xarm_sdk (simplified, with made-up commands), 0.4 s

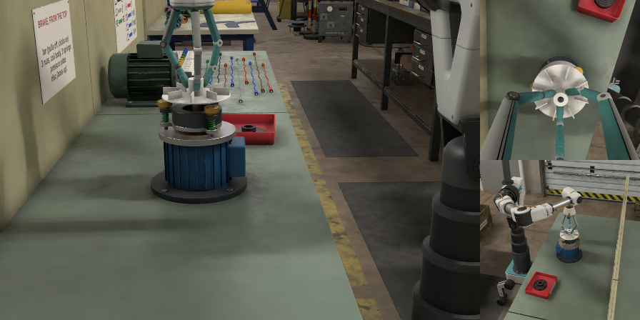R 502 -170 216, 0 0 -100, -94 34 0, 22, tips 0 -16 198, 16 9 199, -16 9 199. Base. Camera 429 1027 466, -1 -95 -32, -100 1 -1
arm.set_servo_cartesian([501.7, -169.5, 215.7, 179.9, -0.3, -109.9])
arm.set_gripper_position(108)
arm.move_thumb(0.0, -16.2, 197.7)
arm.move_index(16.2, 9.0, 198.7)
arm.move_middle(-15.5, 9.0, 198.7)
base.move(0.0, 0.0, 0.0)

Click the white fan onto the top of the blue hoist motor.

arm.set_servo_cartesian([501.4, -169.0, 217.5, 180.1, -0.2, -109.9])
arm.set_gripper_position(137)
arm.move_thumb(0.0, 7.7, 188.7)
arm.move_index(-14.9, -9.1, 184.7)
arm.move_middle(15.4, -9.1, 184.7)
base.move(0.1, 0.1, 0.0)
